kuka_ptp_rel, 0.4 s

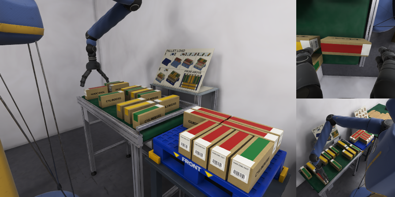R joints 82 16 -114 99 -66 -12 20, 648 30 118, 0 0 -100, -89 45 0, 152, tips 0 -105 168, 15 104 170, -15 104 169. Torso joints 925. Base. Camera -343 -879 372, 87 39 -30, 41 -91 -2

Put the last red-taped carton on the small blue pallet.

PTP_REL {A1 -0.47, A2 -0.31, A3 -0.33, A4 -0.30, A5 0.28, A6 -1.00, A7 0.05}
